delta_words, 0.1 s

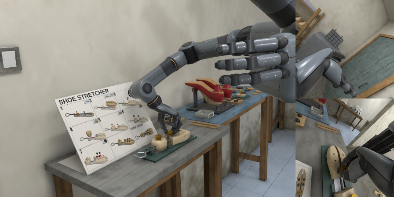R 67 396 1130, -1 100 2, 99 0 17, 16, tips 18 33 123, 25 64 124, 6 67 124, -13 42 57. L 143 36 475, -89 6 46, 46 -1 89, 96, tips 17 13 122, 29 -106 123, 6 -107 125, -18 -107 121. Base. Camera 465, -1 22 98, 100 6 0

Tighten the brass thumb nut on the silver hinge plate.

R right 1 down 2 near 1 tipnear 1 cw 20 tipleft 1 close 13t500502499i500499500m500499499r500500500 L near 1 tipaway 0m500500500 B500500500
